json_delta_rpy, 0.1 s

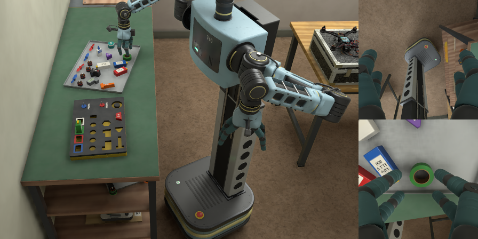R 226 -563 914, 2 0 -100, -61 -80 -1, 45, tips 18 -30 131, 19 31 132, -19 30 131, -19 -30 131. L 233 421 1174, 0 0 -100, 80 -60 0, 112, tips 19 66 131, 19 -66 131, -19 -66 131, -19 66 131. Base. Camera 821 1028 2046, -36 -62 -70, -88 48 3

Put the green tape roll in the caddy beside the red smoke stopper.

{"right": {"position": {"x": 0.0, "y": 0.1, "z": -2.1}}}
